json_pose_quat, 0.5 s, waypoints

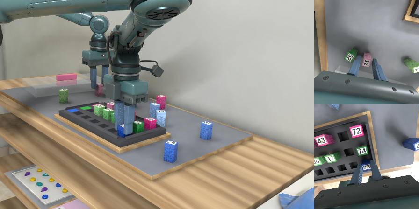R 416 -67 56, 0 0 -100, 25 -97 0, 24. L 511 358 52, 0 0 -100, -97 -24 0, 33. Base. Camera 83 -792 358, 48 83 -29, 87 -49 6
{"right": {"position": [0.416, -0.067, 0.056], "rotation": [0.000, -0.992, -0.128, -0.001], "gripper": 0.024}, "left": {"position": [0.511, 0.358, 0.052], "rotation": [0.001, -0.786, 0.618, -0.001], "gripper": 0.033}, "base": [0.000, 0.000, 0.000]}

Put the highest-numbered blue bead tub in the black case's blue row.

{"right": {"position": [0.416, -0.067, 0.057], "gripper": 0.039}, "left": {"position": [0.511, 0.358, 0.051], "gripper": 0.013}}
